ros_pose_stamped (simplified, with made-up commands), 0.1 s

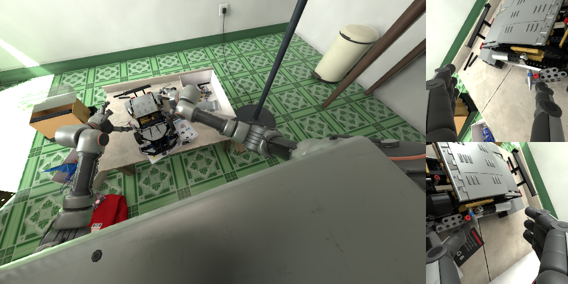R 731 30 89, 63 51 -59, 76 -22 62, 90, tips 0 -55 145, 23 53 147, 0 53 147, -23 53 146. L 694 274 104, 76 -30 -58, -65 -44 -62, 126, tips 0 76 145, 23 -74 146, 0 -74 146, -23 -74 147. Base. Camera 112 -22 660, 46 -16 -87, -34 -94 0
right_pose: {position: {x: 0.7313, y: 0.0300, z: 0.0886}, orientation: {x: 0.637, y: 0.623, z: 0.452, w: 0.042}}
right_gripper: {position: 0.0901}
right_thumb: {thumb_x: 0.0000, thumb_y: -0.0546, thumb_z: 0.1451}
right_index: {index_x: 0.0230, index_y: 0.0533, index_z: 0.1468}
right_middle: {middle_x: 0.0000, middle_y: 0.0533, middle_z: 0.1468}
right_ring: {ring_x: -0.0230, ring_y: 0.0529, ring_z: 0.1463}
left_pose: {position: {x: 0.6944, y: 0.2744, z: 0.1036}, orientation: {x: -0.722, y: 0.516, z: -0.447, w: 0.111}}
left_gripper: {position: 0.1261}
left_thumb: {thumb_x: 0.0000, thumb_y: 0.0756, thumb_z: 0.1454}
left_index: {index_x: 0.0230, index_y: -0.0745, index_z: 0.1464}
left_middle: {middle_x: 0.0000, middle_y: -0.0745, middle_z: 0.1464}
left_ring: {ring_x: -0.0230, ring_y: -0.0739, ring_z: 0.1465}
base: {forward: 0.0000, left: 0.0000, turn_left: 0.000}

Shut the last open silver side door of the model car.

right_pose: {position: {x: 0.7307, y: 0.0316, z: 0.0882}, orientation: {x: 0.638, y: 0.621, z: 0.454, w: 0.040}}
right_gripper: {position: 0.0923}
right_thumb: {thumb_x: 0.0000, thumb_y: -0.0567, thumb_z: 0.1449}
right_index: {index_x: 0.0230, index_y: 0.0529, index_z: 0.1468}
right_middle: {middle_x: 0.0000, middle_y: 0.0529, middle_z: 0.1468}
right_ring: {ring_x: -0.0230, ring_y: 0.0532, ring_z: 0.1461}
left_pose: {position: {x: 0.7043, y: 0.2646, z: 0.1030}, orientation: {x: -0.722, y: 0.515, z: -0.447, w: 0.112}}
left_thumb: {thumb_x: 0.0000, thumb_y: 0.0755, thumb_z: 0.1455}
left_index: {index_x: 0.0230, index_y: -0.0744, index_z: 0.1465}
left_middle: {middle_x: 0.0000, middle_y: -0.0744, middle_z: 0.1465}
left_ring: {ring_x: -0.0230, ring_y: -0.0740, ring_z: 0.1465}
base: {forward: 0.0000, left: 0.0002, turn_left: 0.000}
